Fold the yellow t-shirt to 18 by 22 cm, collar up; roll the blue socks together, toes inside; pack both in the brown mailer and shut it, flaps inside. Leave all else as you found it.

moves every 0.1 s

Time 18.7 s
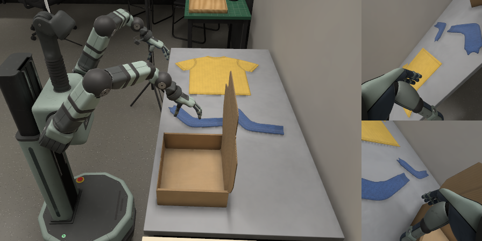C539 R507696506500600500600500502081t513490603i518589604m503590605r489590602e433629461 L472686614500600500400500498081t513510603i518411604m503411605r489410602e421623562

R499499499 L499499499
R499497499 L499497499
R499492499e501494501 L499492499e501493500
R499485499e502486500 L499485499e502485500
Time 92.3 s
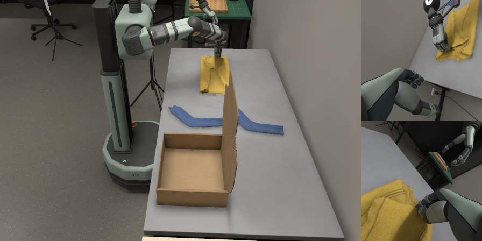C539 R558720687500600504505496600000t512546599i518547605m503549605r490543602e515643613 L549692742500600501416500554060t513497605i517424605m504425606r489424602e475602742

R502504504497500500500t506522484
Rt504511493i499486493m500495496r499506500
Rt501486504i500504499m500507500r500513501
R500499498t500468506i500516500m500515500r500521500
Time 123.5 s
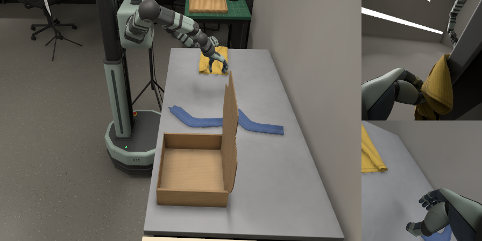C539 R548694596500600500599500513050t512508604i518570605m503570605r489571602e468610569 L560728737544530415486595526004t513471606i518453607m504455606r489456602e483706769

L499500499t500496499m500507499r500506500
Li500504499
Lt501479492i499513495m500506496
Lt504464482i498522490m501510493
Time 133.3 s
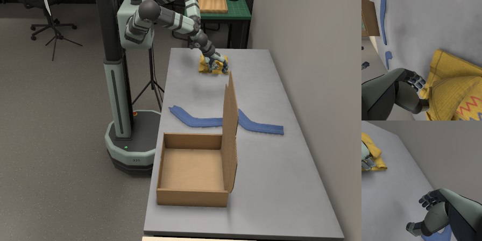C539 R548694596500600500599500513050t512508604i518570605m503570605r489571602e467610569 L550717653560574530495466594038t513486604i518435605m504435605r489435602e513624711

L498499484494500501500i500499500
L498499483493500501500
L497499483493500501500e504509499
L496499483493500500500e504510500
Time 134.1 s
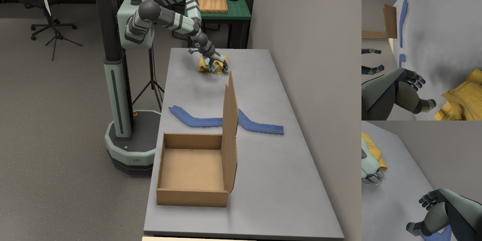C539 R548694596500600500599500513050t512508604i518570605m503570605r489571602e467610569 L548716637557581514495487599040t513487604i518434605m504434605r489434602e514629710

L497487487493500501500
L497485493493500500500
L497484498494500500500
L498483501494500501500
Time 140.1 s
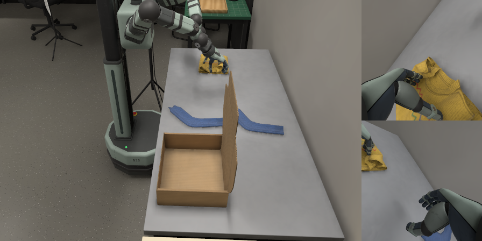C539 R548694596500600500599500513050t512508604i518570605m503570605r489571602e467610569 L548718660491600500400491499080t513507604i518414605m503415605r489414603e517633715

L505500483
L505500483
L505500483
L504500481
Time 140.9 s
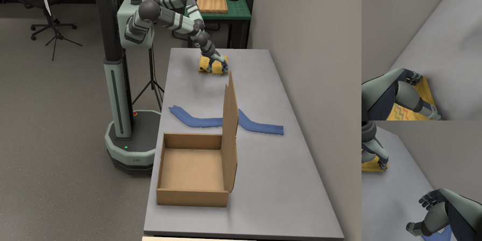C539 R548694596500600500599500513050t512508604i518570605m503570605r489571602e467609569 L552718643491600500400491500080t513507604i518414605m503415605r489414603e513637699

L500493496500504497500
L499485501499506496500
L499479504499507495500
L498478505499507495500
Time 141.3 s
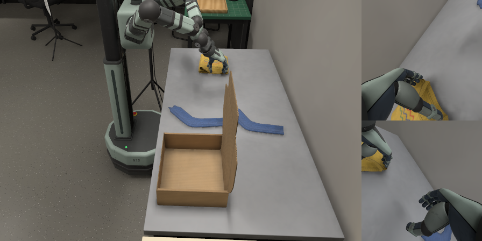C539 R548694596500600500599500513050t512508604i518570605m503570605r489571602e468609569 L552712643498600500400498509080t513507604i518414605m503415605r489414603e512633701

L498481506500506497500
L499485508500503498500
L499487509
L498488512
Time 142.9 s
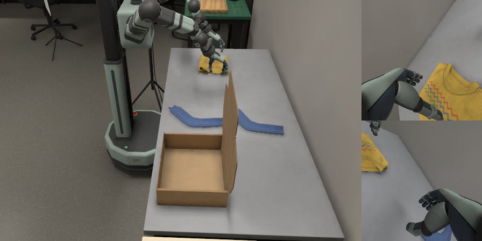C539 R548694596500600500599500513050t512508604i518570605m503570605r489571602e468609569 L550699666501600500401501513080t513507604i518414605m503415605r489414603e513620726

hold
R503501491499499500500t500499500i500501500m500501500r500501500 L497498497t500498500i500502500m500502500r500501500
R506502480499498500500t500496500i500505500m500505500r500505500 L494496493t500495500i500505500m500505500r500504500
R509504472500497499500t500492500i500508500m500508500r500508500 L492494488500501500500t500495500m500505500r500508500
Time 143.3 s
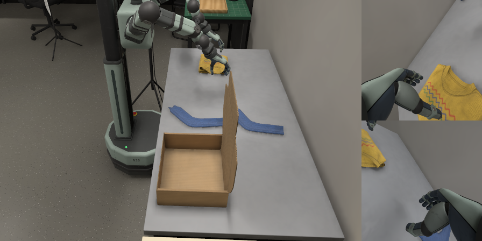C539 R550695590500600499599500515055t512506604i518573605m503573605r489574602e467611568 L549698664500600500401500513073t513503605i518418606m503418605r489416603e513619724

R510506467500496500500t500490500i500510500m500511500r500510500 L490493485t500495500i500504500m500505500r500504500
R511506464500496500500t500488500i500511500m500511500r500511500 L489493484t500496500i500504500m500505500r500504500
R512505462500496500500t500490500i500509500m500510500r500510500 L489493484t500496500i500505500m500505500r500504500
R513506461500496500500 L489492484500501500500t500489500i499506500m500503500
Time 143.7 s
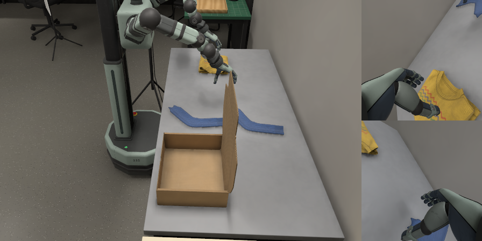C539 R555698576500600500598500521079t512494604i518586605m503585605r489585602e468616565 L545696658500600500401500514064t513499605i518423605m504423605r489422603e511617718

R513506461499495499500 L489492484t500499500i499500500r500500499
R512506463499495499500 L490493484t500495500i500503500m500502500r500501500e491493484
R510505466500496500500 L490494486t500503500i500499500m500501500e491493484
R509504471500497500500 L491494488r500501500e493495488
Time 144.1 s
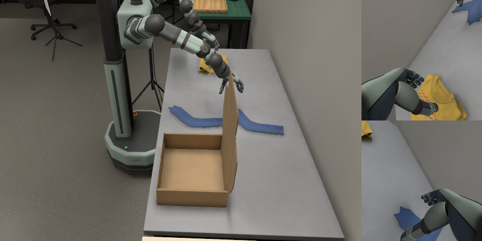C539 R561701558500600500596500528081t512491604i518587605m503588605r489588602e474622564 L540693650500600501401500515057t513495605i517425605m504425605r489424602e507615711

R507502478 L493495490499501501500m500499500
R503501488499499500500 L496496495
L497498500500500500500
hold
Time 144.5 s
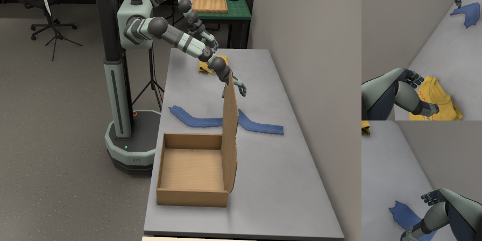C539 R562702553500600499596500530081t512491604i518587605m503588605r489588602e477625564 L539692648500600500401500515060t513496605i517424605m504424605r489424602e506614709

hold
R499499501
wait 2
R499499502 L500499502
R499499503 B500499500
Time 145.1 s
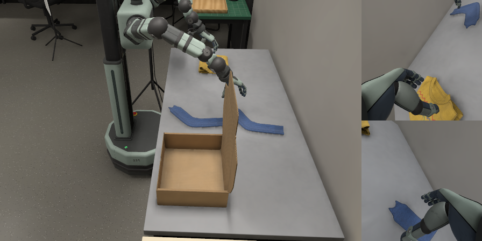C539 R562702553500600499596500529081t512491604i518587605m503588605r489588602e477625564 L539692648500600500401500515060t513497605i517424605m504424605r489424602e506614709

L499499503 B500498500
R500498503 L499500503 B500498500
R500499503 L499500503 B499497500
R499499504 L500499504 B499497500
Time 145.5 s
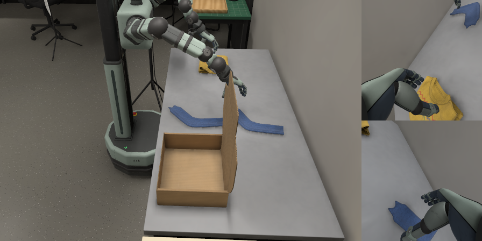C539 R563702553500600499596500529081t512491604i518587605m503588605r489588602e477625563 L539692647500600500401500515060t513497605i517424605m504424605r489424602e506614709

R499498505 L500499505 B499497500
R499498505 L500499506 B500496500
R500499506 L500500506 B500495500
R500499506 L500500505 B499495500
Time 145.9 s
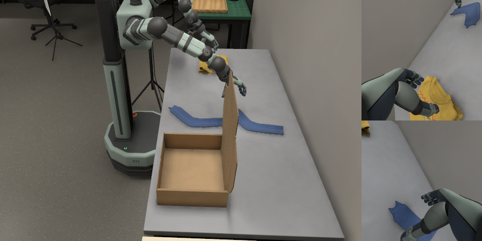C539 R563702553500600499596500529081t512491604i518587605m503588605r489588602e477624562 L539692648500600500401500515060t513497605i517424605m504424605r489424602e506613709

R500500506 L500500506 B499495500
R500498507 L499499508 B499494500
R500498508 L500498508 B499494500
R500499508 L501499507 B499493500
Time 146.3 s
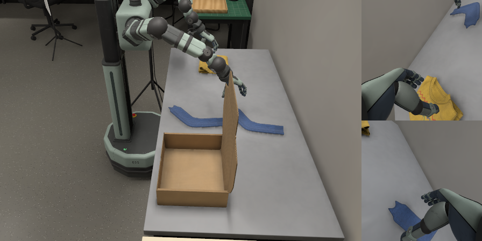C539 R563702553500600499596500529081t512491604i518587605m503588605r489588602e476624560 L539692648500600500401500515060t513497605i517424605m504424605r489424602e506613709

R500499508 L500500508 B499493500
R501499508 L500500509 B499492500
R500499509 L501499509 B499492500
R500499510 L500499509 B499491500
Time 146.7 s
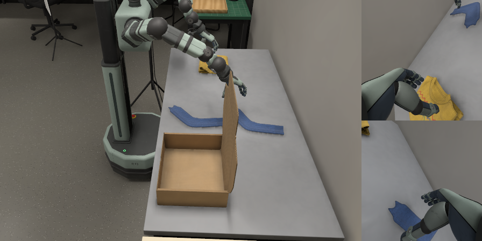C539 R563702553500600499596500529081t512491604i518587605m503588605r489588602e476623557 L539692648500600500401500515060t513497605i517424605m504424605r489424602e506613709

R501499510 L500499510 B498491500
R501499510 L501499510 B498490500
R500498511 L500500510 B499490500
R501498511e502502500 L501500511 B499490500
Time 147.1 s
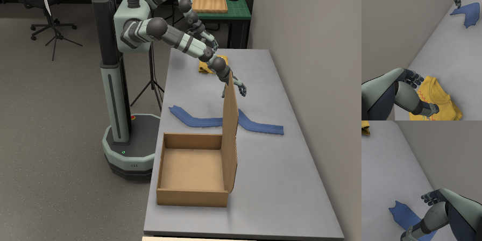C539 R562702553500600499596500529081t512491604i518587605m503588605r489588602e476622554 L539692647500600500401500515060t513497605i517424605m504424605r489424602e506612708

R502499512 L502500512 B498490500
R500500512 L501499513 B498489500
R500499512 L500499513 B498488500
R501498512 L501499512 B498488500
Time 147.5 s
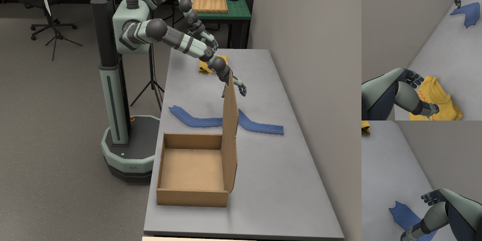C539 R563702553500600499596500530081t512491604i518587605m503588605r489588602e476622549 L539692648500600500401500515060t513497605i517424605m504424605r489424602e505612708

R501499513501500500500 L501499512 B498488500
R501499514 L501499513e502503513 B499487499
R502499514 L501500514 B499487500
R502499514 L502500514 B498487500
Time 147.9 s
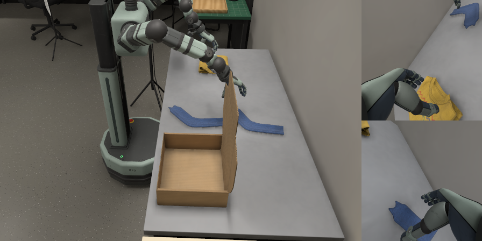C539 R563702553500600500596500529081t512491604i518587605m503588605r489588602e476621545 L539692647500600500401500515060t513497605i517424605m504424605r489424602e504612708

R501499514 L502499515 B497487500
R501498515 L501499515 B498486500
R501498515 L501499515 B498486500
R502499515 L502500515 B498485500
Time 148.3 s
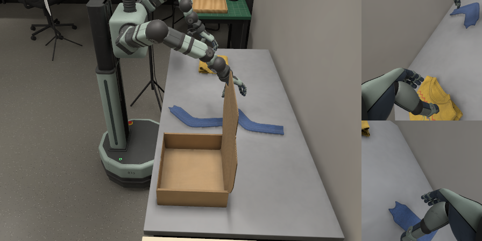C539 R563701553500600500596500530081t512491604i518587605m503588605r489588602e477620541 L539692648500600500401500515060t513497605i517424605m504424605r489424602e503612708

R502500515 L502500515 B498485500
R502499516 L501499515 B498485500
R502499516 L501499516 B497485500
R502499516 L502499517 B497484500
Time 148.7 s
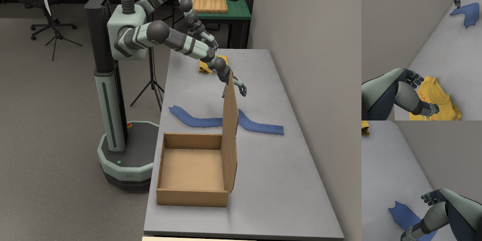C539 R563702553500600500596500529081t512491604i518587605m503588605r489588602e478619537 L539692647500600500401500515060t513497605i517424605m504424605r489424602e500612708

R501499517 L502500516 B498484500
R502499517 L502500516 B498484499
R503499516 L502500517e499506517 B498484499
R502499517 L502500518 B497484500
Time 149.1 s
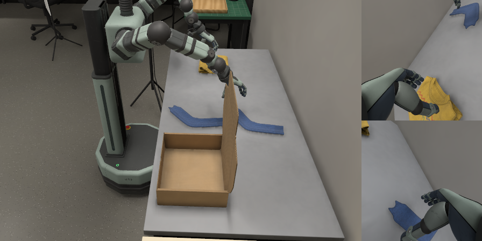C539 R563702552500600500596500529081t512491604i518587605m503588605r489588602e479618533 L539692647500600500401500516060t513497605i517424605m504424605r489424602e498614708

R502499517 L501500517 B497484500
R502499518 L501499517 B497483500
R502499517 L502499517 B498483500
R502499517 L503499517 B498483500
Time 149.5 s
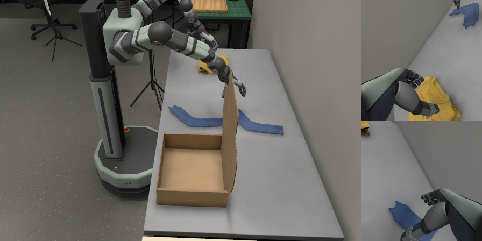C539 R562702553500600500596500529081t512491604i518587605m503588605r489588602e480617529 L539692647500600500401500516060t513497605i517424605m504424605r489424602e495615708

R502499517 L503500517 B498483500
R502499517 L502500518 B497483500
R502499518 L501499518 B497483500
R502499518 L501499517 B497483500
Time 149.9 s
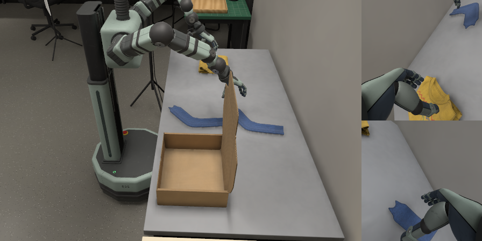C539 R563702553500600500596500529081t512491604i518587605m503588605r489588602e482616526 L539692647500600500401500516060t513497605i517424605m504424605r489424602e490617707

R502499518 L502499517 B498482500
R503499517 L503500517 B498482500
R503500517 L503500517 B497482500
R502500517 L502500518e494510515 B497483500
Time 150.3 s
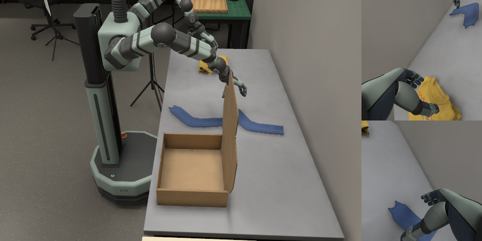C539 R563702552500600500596500529081t512491604i518587605m503588605r489588602e483616523 L540692647500600500401500516060t513497605i517424605m504424605r489424602e486619706

R501498518 L501499518 B497483500
R502498518 L502499518 B497483500
R503499517 L502499517 B497482500
R503500517 L502499516 B498482500
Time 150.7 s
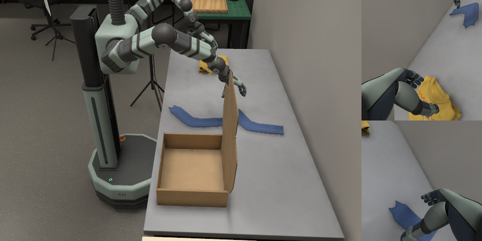C539 R562701553500600499596500529081t512491604i518587605m503588605r489588602e484616520 L539692647500600500401500516060t513497605i517424605m504424605r489424602e480622705

R502500517 L502500516 B498482500
R502500516e507504509 L502500517 B497483499
R502499517 L502500517 B497483499
R502498517 L502499516 B498483500
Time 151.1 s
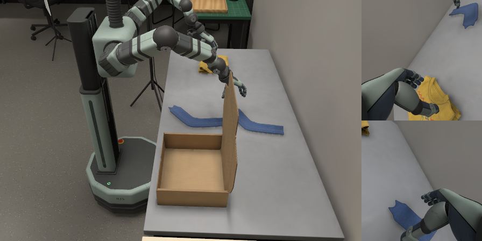C539 R563702552500600500596500529081t512491604i518587605m503588605r489588602e486616516 L539692647500600500401500516060t513497605i517424605m504424605r489424602e475625702

R502499517 L502499516 B498483500
R502500516500499500500 L502499516 B497483500
R502500516 L502499516 B497483500
R502499516 L501499516 B498483500
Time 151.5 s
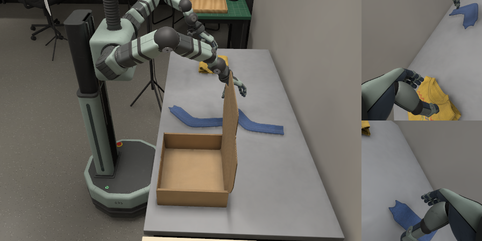C539 R562702552500600499595500530081t512491604i518587605m503588605r489588602e487617514 L539692647500600500401500516060t513497605i517424605m504424605r489424602e470627699

R502499515 L502499516 B498484500
R502500515 L503500516 B497484500
R502500516 L502500515 B497484500
R502499515 L501499514 B498484500
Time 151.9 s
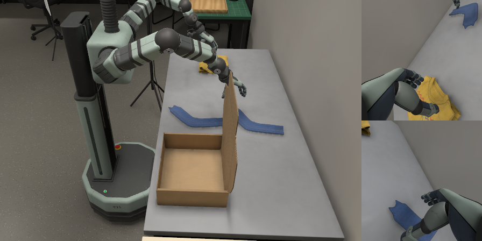C539 R563702552500600499595500530081t512491604i518587605m503588605r489588602e487617512 L539692647500600500401500516060t513497605i517424605m504424605r489424602e465629695

R502499514 L501498514 B498484500
R502499514 L502499514 B498485500
R501499515 L502500514 B498485500
R502499514 L502500514 B498485500
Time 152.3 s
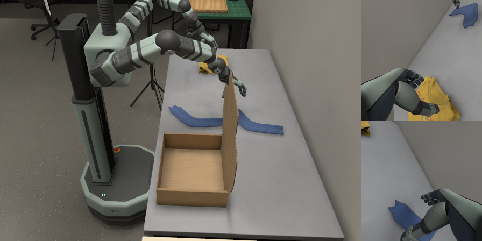C539 R563702552500600500595500530081t512491604i518587605m503588605r489588602e488618511 L539692647500600500401500516060t513497605i517424605m504424605r489424602e461632691

R502500514 L501499514 B497485500
R501499513 L501498513 B497486500
R501499512 L501499513 B498486500
R502499513 L502499513 B498486500
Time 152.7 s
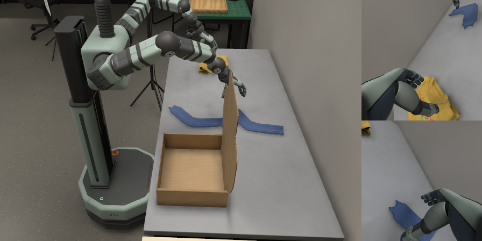C539 R562701552500600499595500530081t512491604i518587605m503588605r489588602e488619510 L539692647500600500401500516060t513497605i517424605m504424605r489424602e457633687

R502500513 L502500512 B498486500
R501500512 L501499512 B498487499
R501499511 L501499512 B498487500
R501499511 L501499511 B498488500
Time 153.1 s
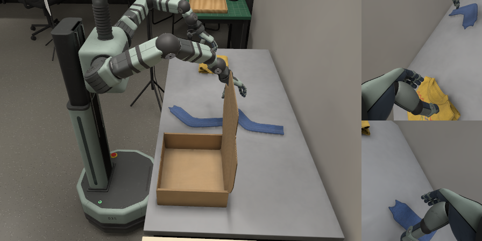C539 R563702552500600500596500530081t512491604i518587605m503588605r489588602e487620508 L539692646500600500401500516060t513497605i517424605m504424605r489424602e455635682

R501499511 L501499511 B498488500
R501499511 L501499511 B499488500
R501499510 L501499510500499500500 B499488500
R501500510 L501499509 B498489500
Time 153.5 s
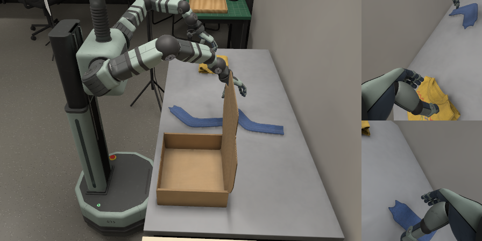C539 R563702552500600500596500530081t512491604i518587605m503588605r489588602e487622508 L539692646500600500401500515060t513497605i517424605m504424605r489424602e453636677

R501500509 L501499509e501505501 B498490500
R500499509 L500499509 B499490500
R501498509 L500499509 B499490500
R501500508 L501499508 B498491500
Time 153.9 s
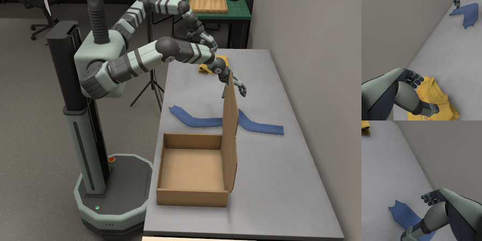C539 R563702552500600499596500530081t512491604i518587605m503588605r489588602e487623507 L539692646500600500401500515060t513497605i517424605m504424605r489424602e451637674

R500500507 L501499508 B498491500
R500499507 L500499507 B499491500
R500498507 L500499507 B499492500
R501499507 L501499506 B499493500
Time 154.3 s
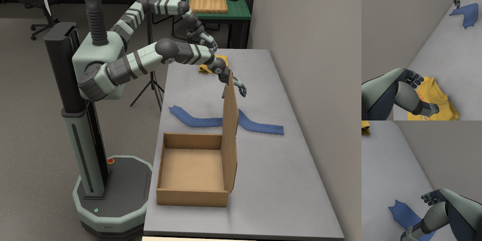C539 R562702552500600500596500530081t512491604i518587605m503588605r489588602e486625506 L539692646500600500401500515060t513497605i517424605m504424605r489424602e450638670

R501499507 L500499506 B499493500
R500499506 L499499506 B499493500
R499499505 L499499505 B499494500
R499499504 L500499504 B499494500
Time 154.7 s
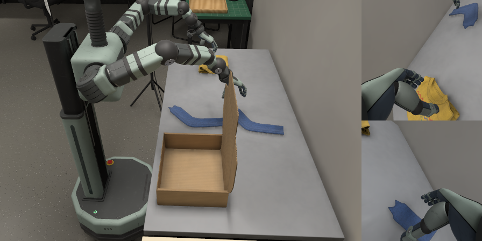C539 R563702552500600500596500530081t512491604i518587605m503588605r489588602e486626506 L539692646500600500401500515060t513497605i517424605m504424605r489424602e449638668

R500500504 L500499504 B499495500
R500500504 L500499504 B499495500
R500499503 L500499504 B499496499
R499499503 L499499503 B500496500
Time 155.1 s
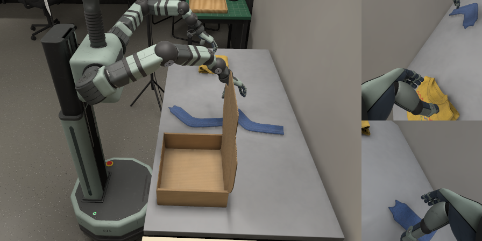C539 R562702552500600500596500529081t512491604i518587605m503588605r489588602e485627506 L539692646500600500401500515060t513497605i517424605m504424605r489424602e449638665

R499499502 L499499502 B500497500
L500499502 B500497500
R499499501
R499499501 L499498500 B499498500
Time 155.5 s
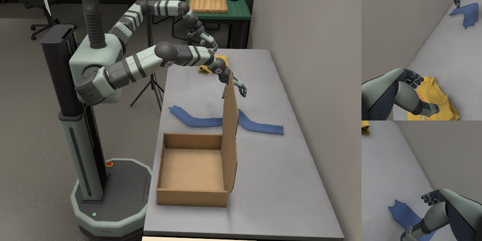C539 R563702551500600500596500529081t512491604i518587605m503588605r489588602e485627506 L539692646500600500401500515060t513497605i517424605m504424605r489424602e449638664

hold
R498499500 L498499500
hold
hold
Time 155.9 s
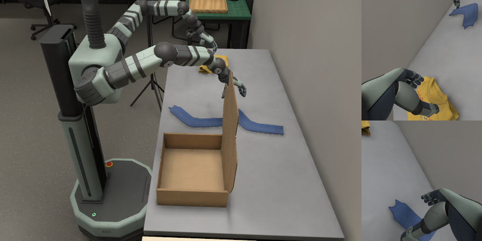C539 R562702552500600500596500529081t512491604i518587605m503588605r489588602e485627506 L539692646500600500401500515060t513497605i517424605m504424605r489424602e448638664

hold
L499498499
hold
hold
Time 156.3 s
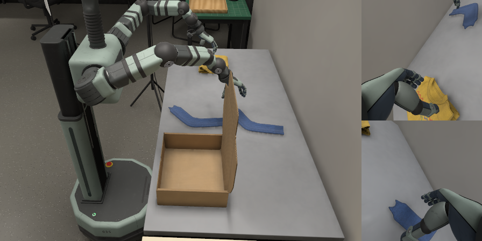C539 R562702552500600500596500529081t512491604i518587605m503588605r489588602e485627506 L539692646500600500401500515060t513497605i517424605m504424605r489424602e448638664

hold
R502506499500499500500t500503501i500499500m500498500r500498500
R505513498t500505501m500499500r500497500
R506519497500498500500t500510502i500496501m500497500
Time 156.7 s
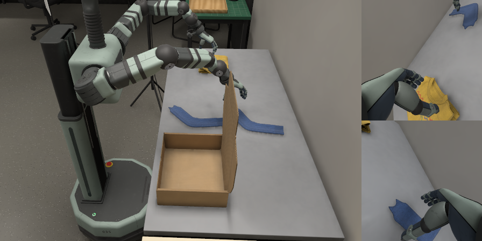C539 R564706552499600499595501531079t512495605i518586605m503587605r489586602e486630506 L539692646500600500401500515060t513497605i517424605m504424605r489424602e448638664

R507521497501498499500t500501500i500499500m500499500
R505524498501497499500m500498500
R504524498
R502524499500498500500
